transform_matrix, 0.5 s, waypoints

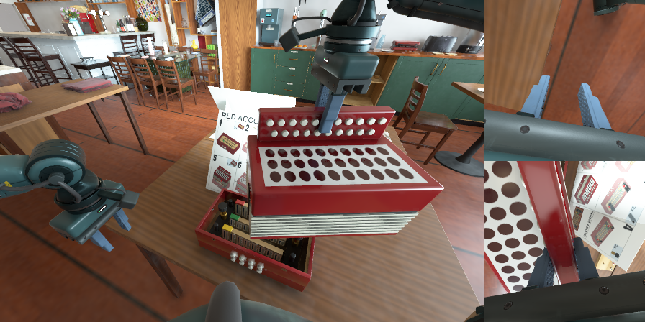R 427 -185 363, 3 0 -100, 100 -4 3, 26. L 353 261 136, 0 1 -100, -93 37 0, 40. Base. Head -4 38. Camera 117 -7 520, 78 -6 -62, -7 -100 0
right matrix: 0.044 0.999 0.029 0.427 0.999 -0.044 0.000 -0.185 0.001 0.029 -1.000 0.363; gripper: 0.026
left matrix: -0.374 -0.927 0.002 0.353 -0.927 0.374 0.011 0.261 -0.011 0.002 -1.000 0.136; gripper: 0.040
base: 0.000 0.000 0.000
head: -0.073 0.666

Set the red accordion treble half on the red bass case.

right matrix: 0.357 0.934 -0.006 0.442 0.934 -0.357 -0.005 -0.116 -0.007 -0.004 -1.000 0.353; gripper: 0.000
left matrix: -0.378 -0.926 0.007 0.353 -0.926 0.378 0.008 0.261 -0.010 -0.004 -1.000 0.136
